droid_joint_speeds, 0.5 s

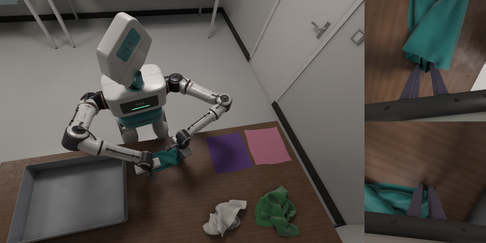R joints 119 12 -127 95 120 -60 64, 450 -51 813, 0 0 -100, 2 -100 0, 13. L joints 97 42 -99 115 93 -84 -3, 401 153 813, 0 0 -100, -97 -26 0, 23. Torso joints 249. Base. Camera 752 -38 1888, -46 23 -86, 35 93 6

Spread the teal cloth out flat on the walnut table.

[0.00, 0.00, 0.00, 0.01, 0.00, 0.01, 0.00, 0.94, 0.00, -0.02, 0.00, -0.02, 0.01, -0.02, 0.00, 0.93, 0.000, 0.000, 0.000, 0.000]
